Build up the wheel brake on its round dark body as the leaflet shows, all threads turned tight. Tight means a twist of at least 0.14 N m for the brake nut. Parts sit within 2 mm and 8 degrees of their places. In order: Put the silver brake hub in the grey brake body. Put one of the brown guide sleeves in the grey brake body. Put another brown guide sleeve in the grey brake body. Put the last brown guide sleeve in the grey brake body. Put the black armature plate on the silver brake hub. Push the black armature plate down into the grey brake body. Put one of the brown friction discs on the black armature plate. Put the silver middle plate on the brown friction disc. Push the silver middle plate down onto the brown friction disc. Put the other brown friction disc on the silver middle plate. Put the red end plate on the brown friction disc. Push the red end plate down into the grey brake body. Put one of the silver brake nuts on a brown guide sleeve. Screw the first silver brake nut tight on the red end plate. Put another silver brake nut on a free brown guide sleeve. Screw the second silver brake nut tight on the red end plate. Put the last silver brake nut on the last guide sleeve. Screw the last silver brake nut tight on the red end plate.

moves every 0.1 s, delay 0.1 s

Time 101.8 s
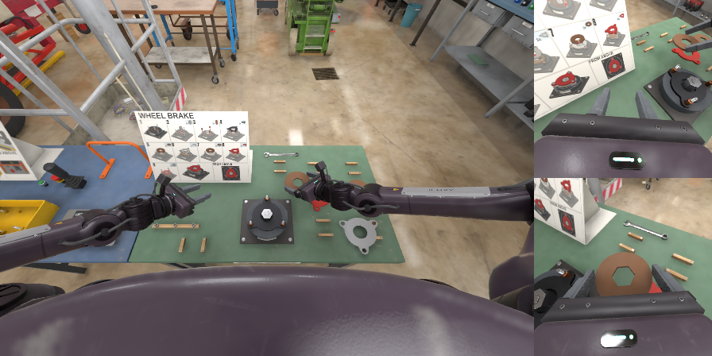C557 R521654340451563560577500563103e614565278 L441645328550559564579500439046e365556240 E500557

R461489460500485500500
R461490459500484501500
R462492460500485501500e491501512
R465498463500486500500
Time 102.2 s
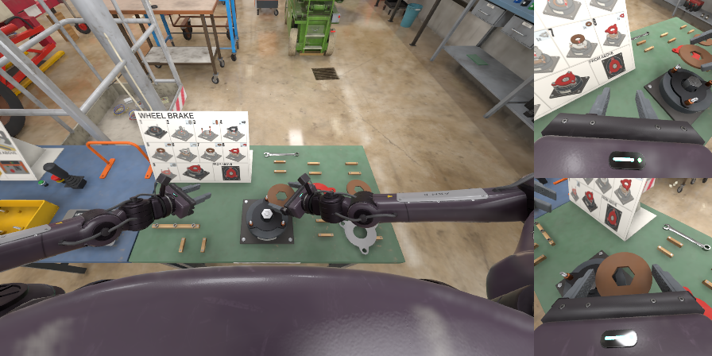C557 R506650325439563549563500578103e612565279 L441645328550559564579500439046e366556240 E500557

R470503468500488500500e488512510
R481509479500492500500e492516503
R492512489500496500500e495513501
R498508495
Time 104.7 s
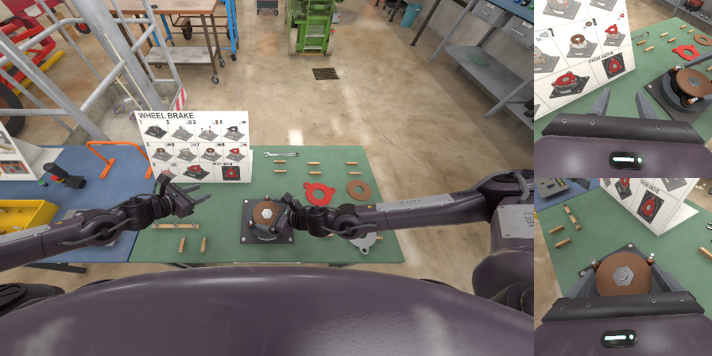C557 R495659313433564538549501587103e606574284 L441645328550559564579500439046e366556240 E500557

hold
hold
R501500499500500499510
hold
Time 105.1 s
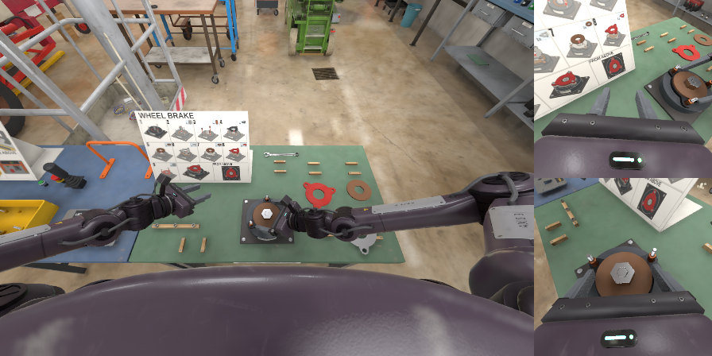C557 R494663313433564538549500587103e605575284 L441645328550559564579500439046e366556240 E500557

hold
hold
hold
hold
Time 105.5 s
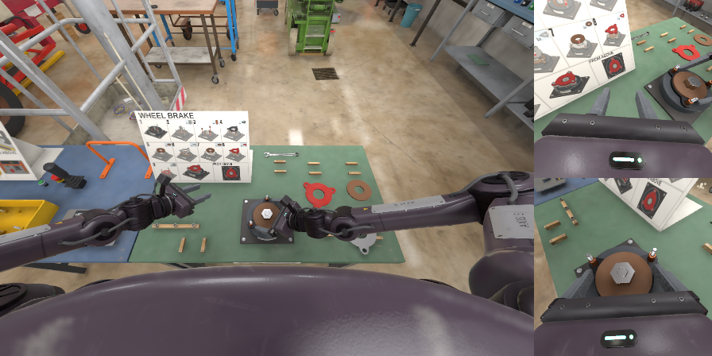C557 R494663313433564538549500587110e605575284 L441645328550559564579500439046e366556240 E500557

R504487497
R508476496499501500496
R518474495497506499500
R528479493495511498491
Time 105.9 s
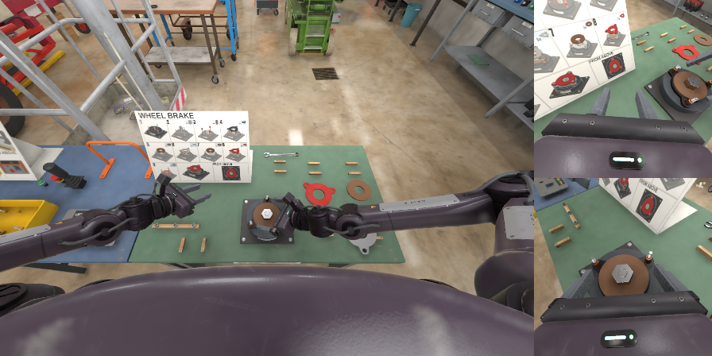C557 R498655312435566539552502585110e610570281 L441645328550559564579500439046e366556240 E500557

R533488493493514498500
R534496494492515497491e516487481
R534501495491515497500e513489482
R534503496491515497495e511489483
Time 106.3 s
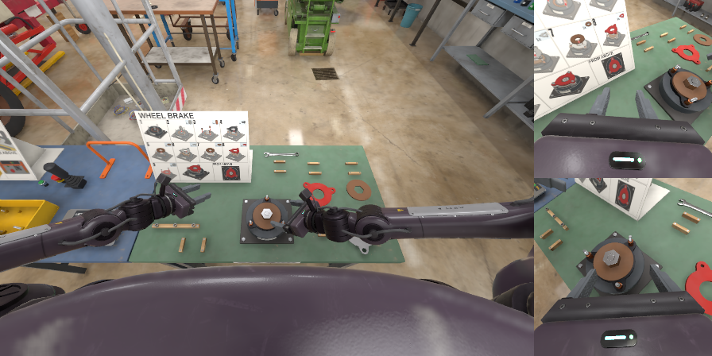C557 R513652310447573543570509571096e618565271 L441645328550559564579500439046e365556240 E500557

R534504495492516496500
R533504494492516496495
R533504493491516497500
R534504494491516497495
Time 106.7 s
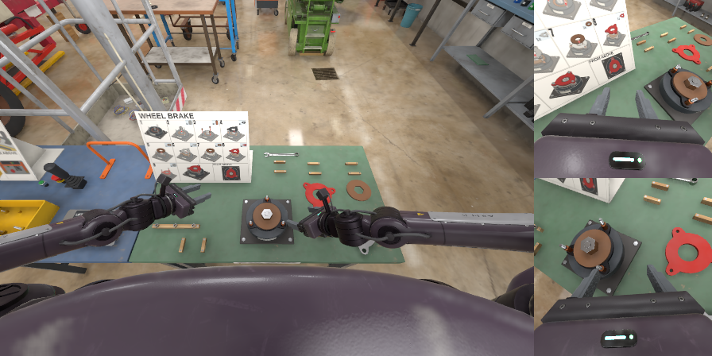C557 R526654308460580545584512553086e621562265 L441645328550559564579500439046e366557240 E500557

R534505494492515496500
R533504494492515496495
R533504494492515497500
R534504493491516497495
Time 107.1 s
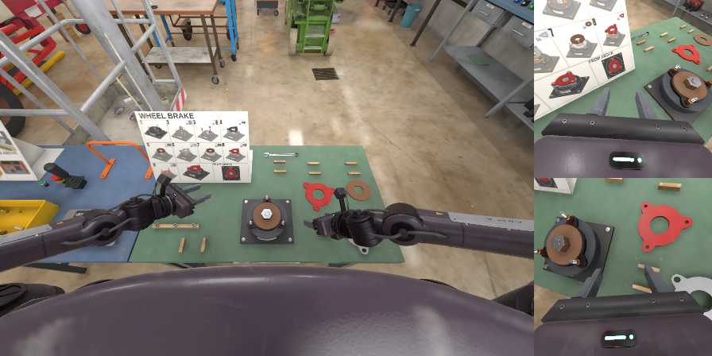C557 R540656306475587542594513530076e624559258 L441645328550559564579500439046e365557240 E500557

R534504493491516496500
R533504493492516496495
R533504493492515496500
R533503493491515496495
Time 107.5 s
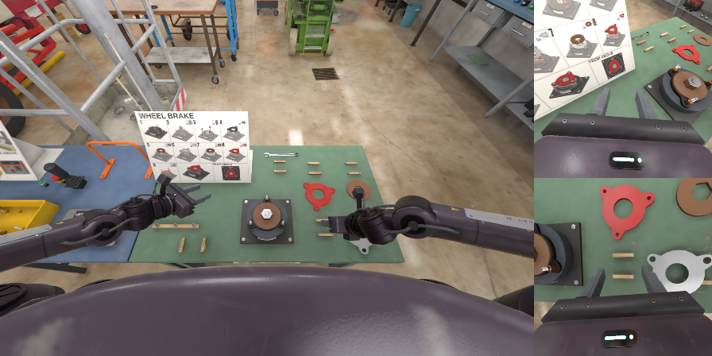C557 R555658303488593534599510505066e626557253 L441645328550559564579500439046e365557240 E500557

R533503492491516497500
R533504492491516497495
R533504492491516496500
R532504492492515496496
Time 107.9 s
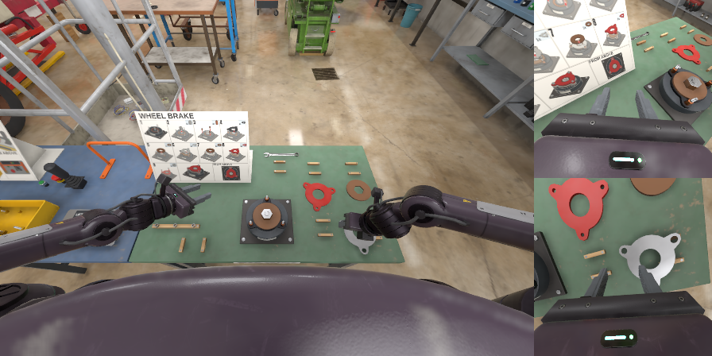C557 R570660301500597523598505480056e626555250 L441645328550559564579500439046e365557240 E500557

R532504492492515497500
R532505492491515497496
R530506492492514496500
R525507493493512497500
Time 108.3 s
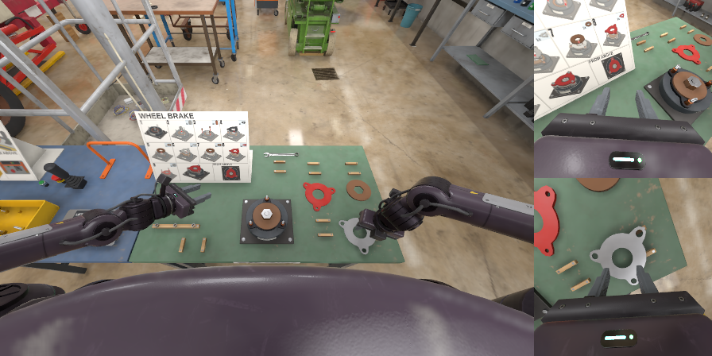C557 R584662298509599509591496458048e627555249 L441645328550559564579500439046e365557240 E500557

R518508495495509498500
R512508497497506498500
R506505497
R502501498
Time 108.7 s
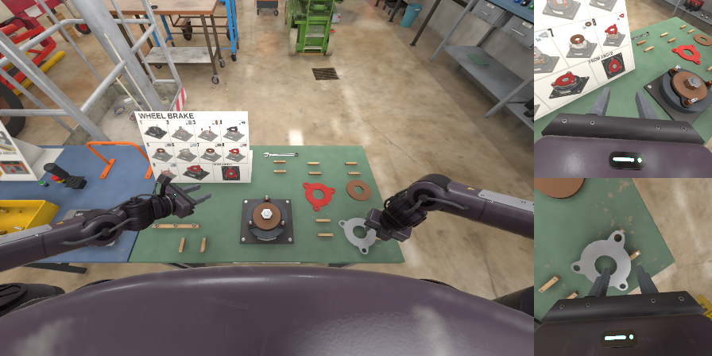C557 R591665296512599501585490448048e626555250 L441645328550559564579500439046e365557240 E500557

hold
hold
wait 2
R499500500
hold
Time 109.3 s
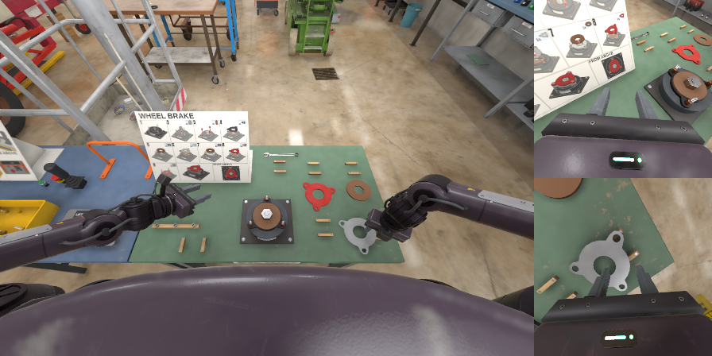C557 R591665296513599501585490448048e626556250 L441645328550559564579500439046e365557240 E500557

R499499499
hold
hold
hold
R501510498e498499509
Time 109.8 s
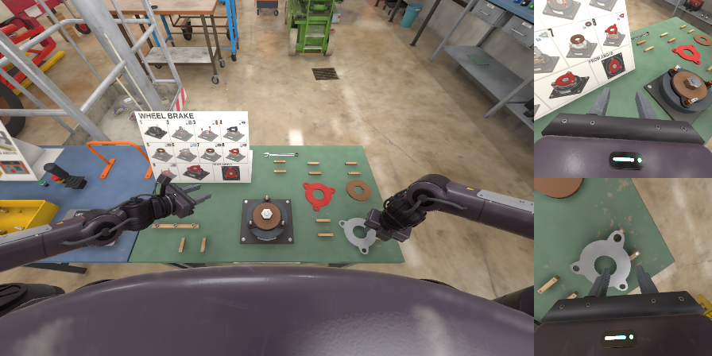C557 R591665296513599501585490448048e626556251 L441645328550559564579500439046e365557240 E500557

R503519498499501499500e497502515
R503519499
R502517498
R502509499
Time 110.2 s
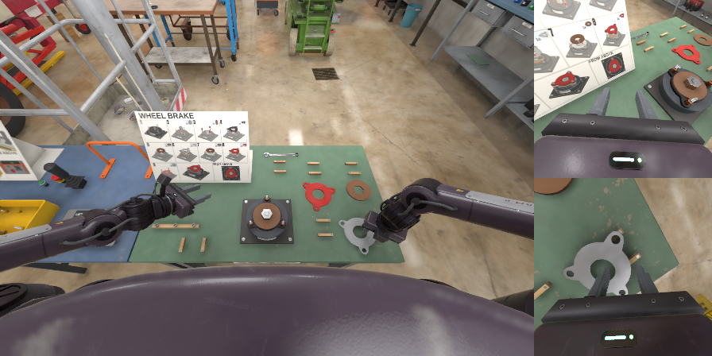C557 R592672296513599500584489447048e625557256 L441645328550559564579500439046e365557240 E500557

hold
R500499499
R499499499500500500460
R499500499500500500460
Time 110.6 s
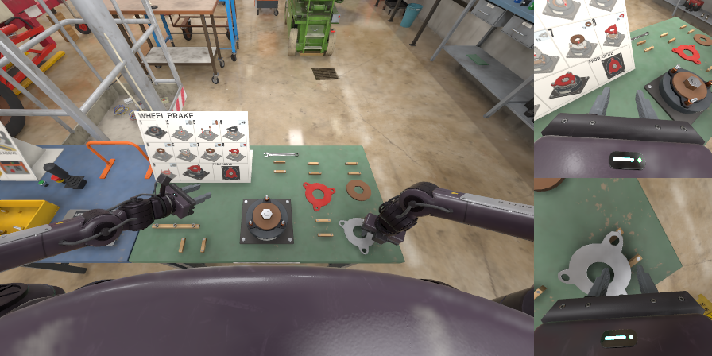C557 R592674296513599500584489447048e625557256 L441645328550559564579500439046e365557240 E500557

R500500500500500500460
hold
R500499499501500500462
hold
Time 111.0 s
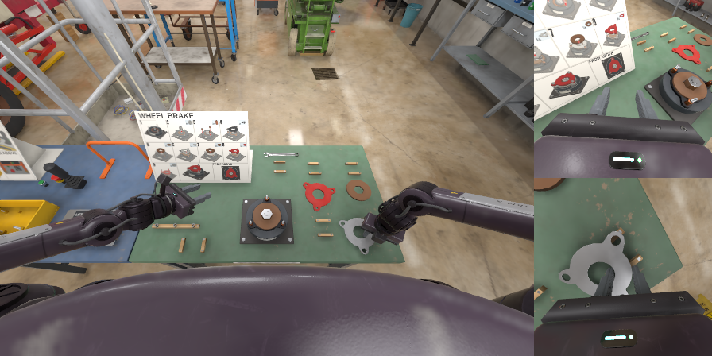C557 R592674296513599500584488447032e625557256 L441645328550559564579500439046e365557240 E500557

R500499499500500500500
hold
hold
R500499499
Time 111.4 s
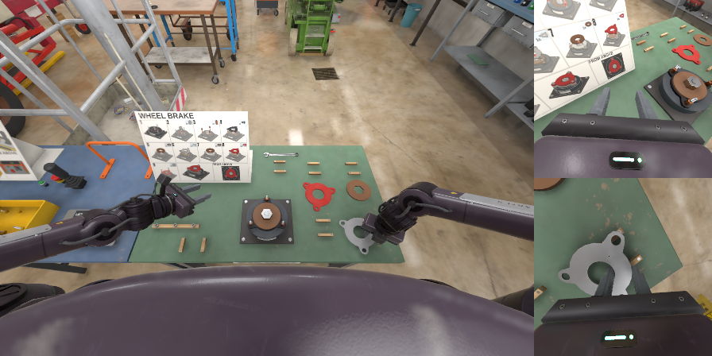C557 R592674296514599500584488447032e625557256 L441645328550559564579500439046e365557240 E500557

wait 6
R500493498
R499485499
R494476501500498500500
R487470502500495501500
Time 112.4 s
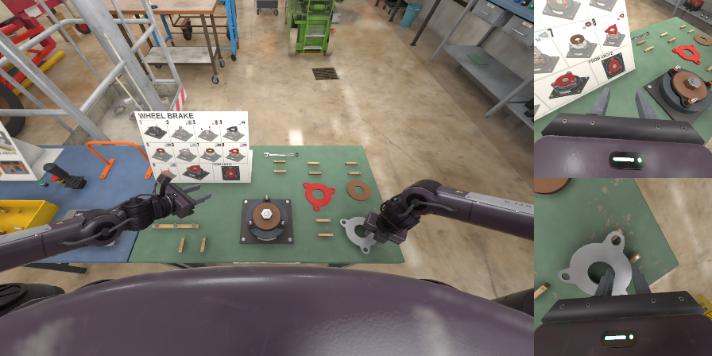C557 R592670295514599500584488448032e625556254 L440645328550559564579500439046e365557240 E500557

R475473505500491501500
R465480507499488501500
R459485509499486502500
R456487510499485502500e486501537
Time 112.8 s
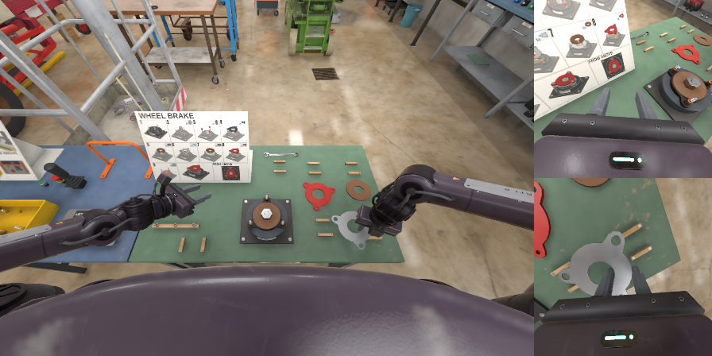C557 R580660299512599501591489461032e624555258 L441645328550559564579500439046e365557240 E500557

R455488509499485502500e483499540
R456488509499485502500e480500539
R456489509499484503500e478501536
R456489509499484503500e476500535
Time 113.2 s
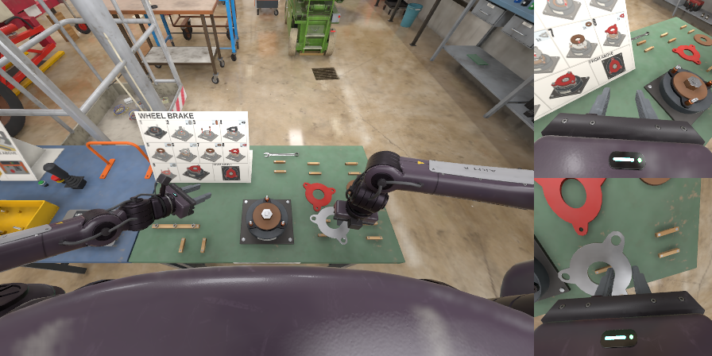C557 R558655303509600502599492487032e615556278 L441645328550559564579500439046e365557240 E500557

R456488509499485502500e472495537
R456488509499485502500e467489537
R456488509499485503500e466488532
R456489509499485503500e464484530
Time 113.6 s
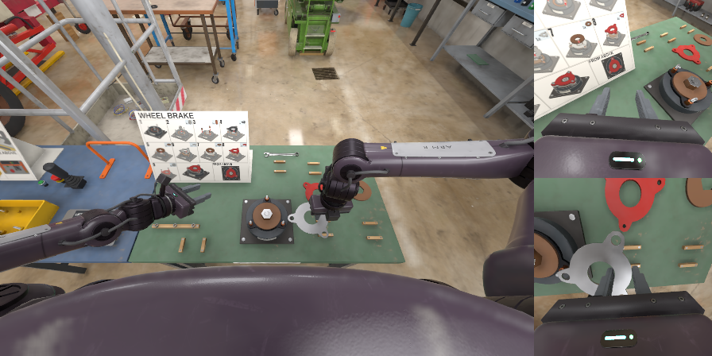C557 R541650307506600502599494508032e605553290 L441645328550559564579500439046e366557240 E500557

R457489509500484503500e462486527
R457489509500484503500
R457491509499485503500
R457496509499485502500
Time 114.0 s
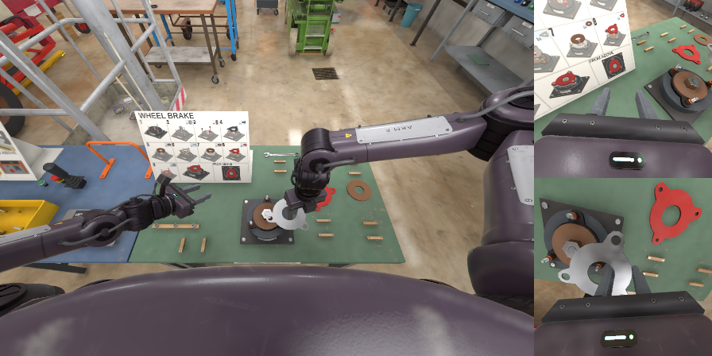C557 R522646311503600501595497531032e589548302 L441645328550559564579500439046e366556240 E500557

R461505508499486502500
R467512506499488502500
R481515503500493502500
R494515501
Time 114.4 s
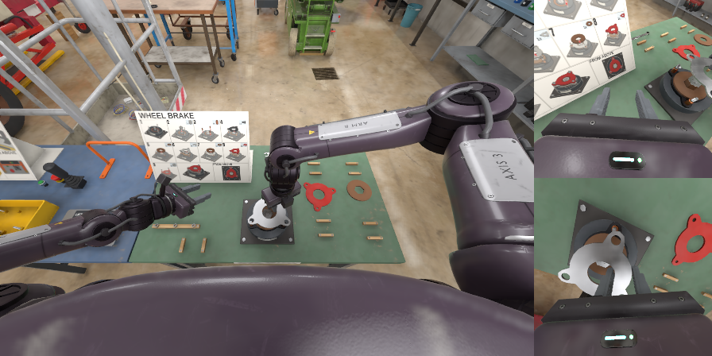C557 R506650314501600500587499549032e574550308 L441645328550559564579500439046e366556239 E500557

R500509499500499501500
hold
hold
hold
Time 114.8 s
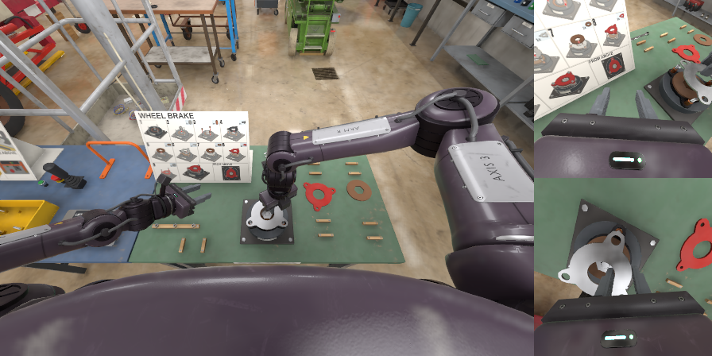C557 R505653315500600500586500551032e571553309 L441645328550559564579500439046e366556239 E500557

R501502499
R501506499499499501500
R501507499
R501504499
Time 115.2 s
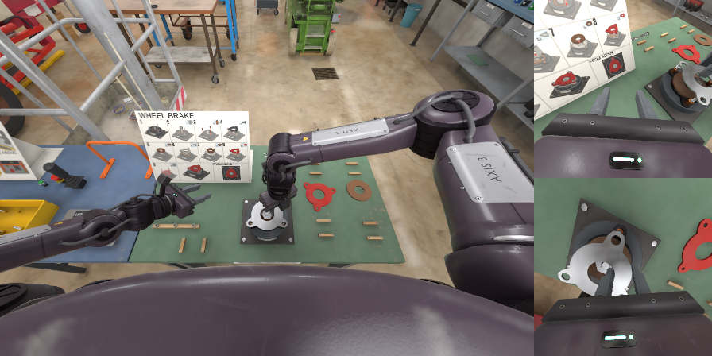C557 R505656315500600499586501551032e571554309 L441645328550559564579500439046e366556239 E500557

R501501499
hold
hold
R501500499501500500513
hold
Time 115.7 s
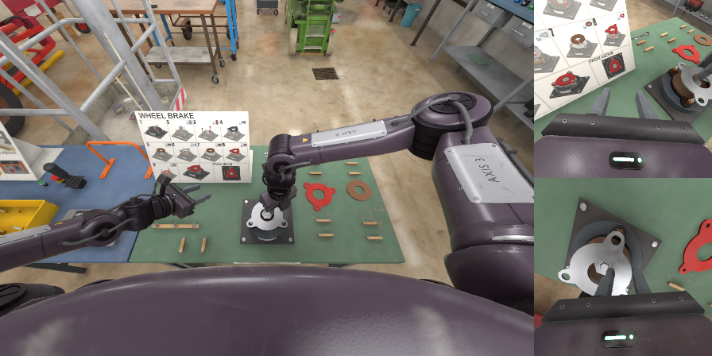C557 R505656315500600499586501551032e571555309 L441645328550559564579500439046e366556240 E500557

hold
hold
hold
hold
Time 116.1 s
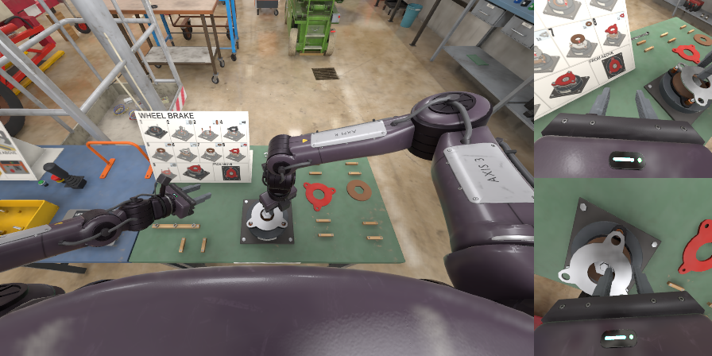C557 R505657315500600500586500551044e571555309 L441645328550559564579500439046e366556240 E500557

hold
R501499498
hold
hold
hold
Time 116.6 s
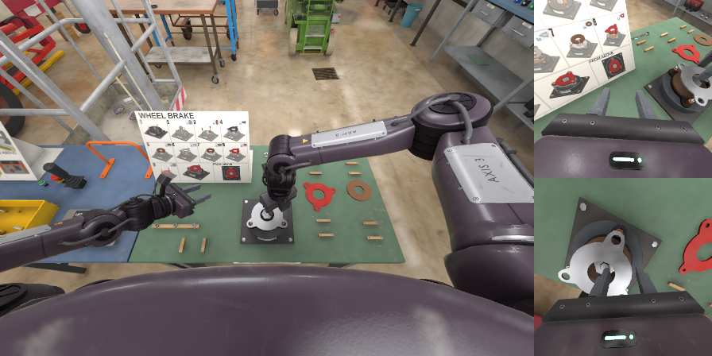C557 R505657315500600500586500551045e571555309 L441645328550559564579500439046e366556240 E500557

hold
hold
R502500499
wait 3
R502489498500499501500 L510501492497502504500
R504481495501496501500e506487499 L519503485494505508500
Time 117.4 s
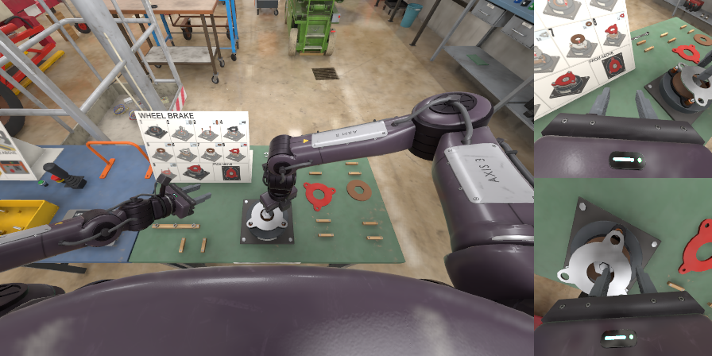C557 R505657315500600500586500551045e571555309 L441645328550559564579500439046e366556240 E500557

R508484490503491503500e514486497 L525504480492507510500
R511492485505487505500 L528506477490508511500
R512497482505485505500 L530505476489508512500
R513500482505485505500 L529505477490508512500
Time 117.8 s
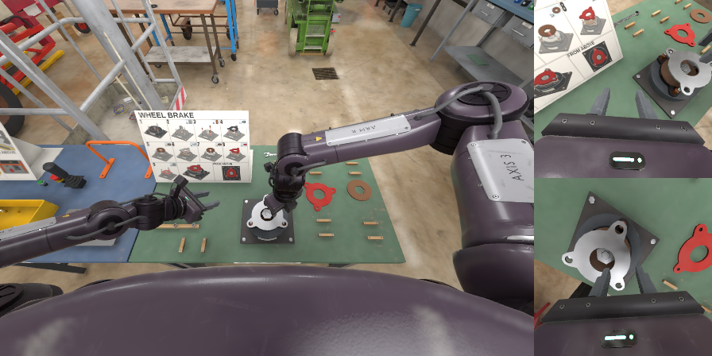C557 R508650311495600504579502562045e578549307 L451647320546572551573502431046e367559243 E500557

R512502482505485505500 L527505477490508512500e510521530
R511502482505485505500 L527505477489508512500e514524537
R510501483505486505500 L527505476489508512500e521527543
R510502485504488505500 L527505476490508511500e527527545
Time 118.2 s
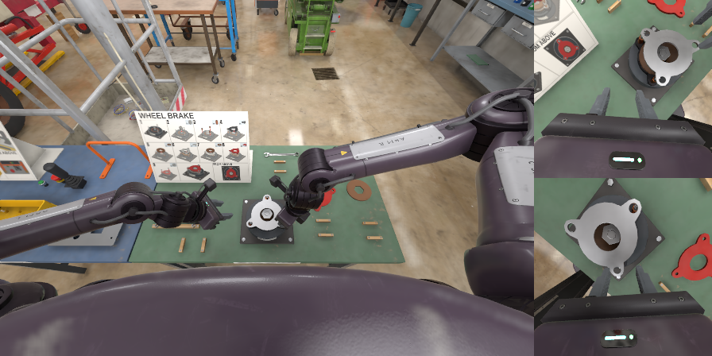C557 R513651303485598510560501580045e591550301 L464650309536588532562503421046e373572259 E500557

R508501489503492504500 L525504478491508511500
R505500492502495502500 L522503481491507510500
R502500495501497501500 L517502485493505508500
L512502488495504506500e525505528
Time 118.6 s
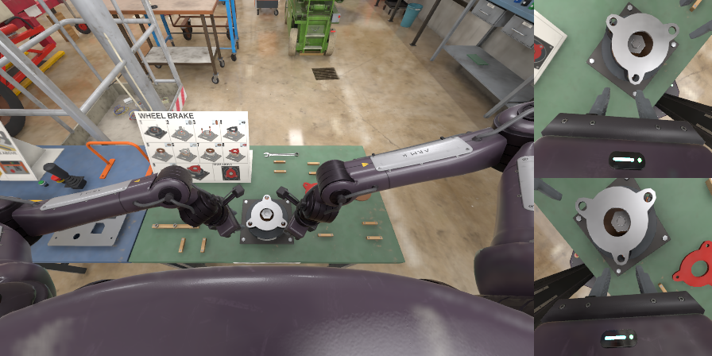C557 R515652299479597512551500586045e596550297 L473651302526595518553501415046e382579273 E500557

L506501492497502504500e515500518
Le507499508
L500500498
hold
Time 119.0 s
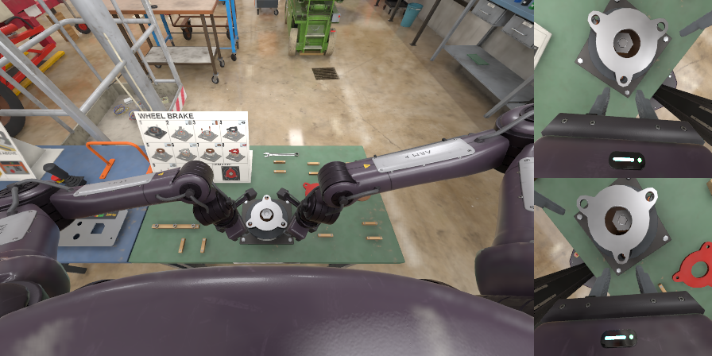C557 R515652298479597512550500587045e596550297 L476652298521597512550500414046e389580281 E500557

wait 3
R500500499
hold
R500500499
hold
hold
R494504502 L506504502
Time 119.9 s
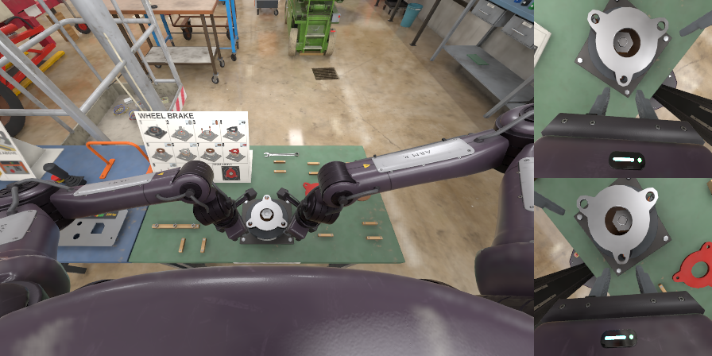C557 R515652299479597512550500587045e596551297 L476652298521597512550500414046e389580281 E500557

R488509506 L511509506
R489511506 L511512506
R492510504 L508511504
R496506501 L504506501
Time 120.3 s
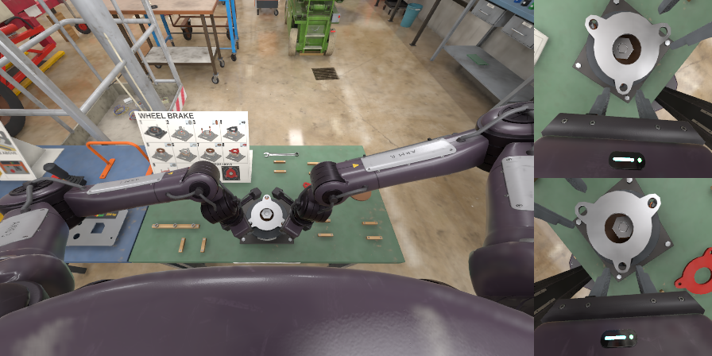C557 R512655301479597512550500587045e592553300 L480656300521597512550500414046e393583283 E500557

hold
hold
R501500498500500500460 L500499498500500500460
R500500499500500500460 L500499499500500500460
